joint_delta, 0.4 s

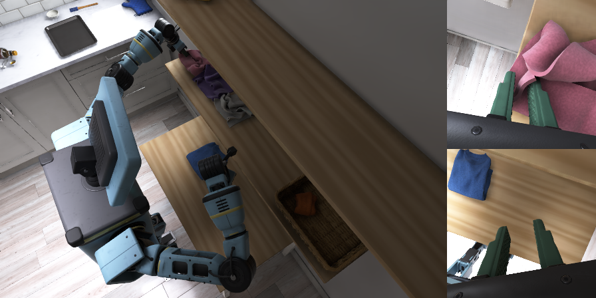R joints 112 46 -71 119 100 -96 44, 389 -162 1250, 29 18 -94, 52 -86 0, 30. L joints 100 48 -66 40 72 -85 -5, 613 575 1176, 40 4 -92, 9 -100 -1, 17. Torso joints 516. Base. Camera 158 -553 2236, 26 43 -87, 85 -53 -1

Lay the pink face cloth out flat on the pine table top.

L498502501510500498508484 B500500500
